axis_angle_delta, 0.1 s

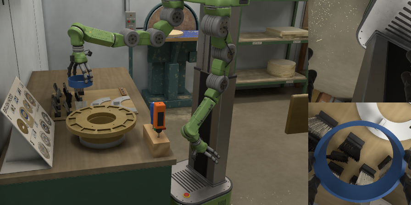R 674 -199 1021, 0 0 -100, -36 93 0, 120, tips 18 -68 148, 18 68 148, -18 67 148, -18 -67 148. L 88 215 556, -53 0 -85, 36 -90 -23, 126, tips 18 74 147, 18 -74 147, -18 -74 147, -18 74 147. Base. Camera 1240 1484 1577, -49 -79 -37, -85 52 2

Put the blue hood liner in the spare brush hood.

right position: 0.0 0.0 0.0; rotation: -0.92 0.21 0.33 0.1; gripper: 10.4; thumb: 0.0 1.7 0.3; index: 0.0 -2.8 0.4; middle: 0.0 -2.7 0.4; ring: 0.0 2.7 0.4
left position: 0.0 0.0 0.0; rotation: -0.54 -0.84 0.12 0.1
base: 0.7 -0.4 5.8
